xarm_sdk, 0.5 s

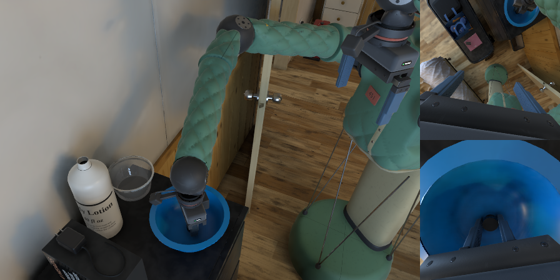R 884 171 1033, 1 0 -100, 0 -100 0, 33. L 576 286 1465, 0 0 -100, 0 -100 0, 110. Camera 1022 675 1855, -25 -68 -69, -94 34 1
right.set_servo_cartesian([884.4, 171.4, 1033.0, -180.0, -0.3, -0.1])
right.set_gripper_position(258)
left.set_servo_cartesian([576.1, 285.6, 1464.6, 180.0, 0.1, 0.1])
left.set_gripper_position(850)

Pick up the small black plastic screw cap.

right.set_servo_cartesian([883.9, 171.6, 1048.8, -180.0, -0.3, -0.1])
right.set_gripper_position(3)
left.set_servo_cartesian([577.0, 285.2, 1464.0, 180.0, 0.1, 0.1])
